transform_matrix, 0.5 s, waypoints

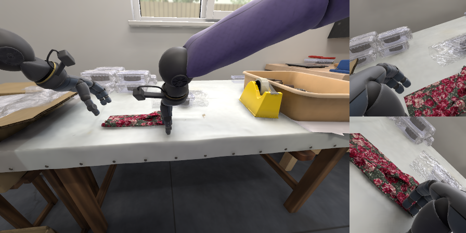R 610 -20 777, -4 1 -100, 100 1 -4, 45, tips 16 10 106, 26 71 107, 7 71 107. L 655 185 833, 2 -42 -91, -100 -4 0, 68, tips 17 1 105, 26 -82 106, 7 -82 106. Head -6 27. Camera 263 -8 988, 88 -9 -47, -10 -100 0
right matrix: -0.009 0.999 -0.038 0.610 1.000 0.010 0.008 -0.020 0.009 -0.038 -0.999 0.777; gripper: 0.045; thumb: 0.016 0.010 0.106; index: 0.026 0.071 0.107; middle: 0.007 0.071 0.107
left matrix: 0.031 -0.999 0.016 0.655 -0.907 -0.035 -0.421 0.185 0.421 -0.001 -0.907 0.833; gripper: 0.068; thumb: 0.017 0.001 0.105; index: 0.026 -0.082 0.106; middle: 0.007 -0.082 0.106
head: -0.098 0.480

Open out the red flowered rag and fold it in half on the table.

right matrix: -0.009 0.999 -0.042 0.606 1.000 0.009 0.008 -0.020 0.009 -0.042 -0.999 0.776; gripper: 0.044; index: 0.026 0.070 0.107; middle: 0.007 0.070 0.107
left matrix: 0.031 -0.999 0.016 0.655 -0.907 -0.035 -0.420 0.185 0.421 -0.002 -0.907 0.834; thumb: 0.017 0.001 0.106
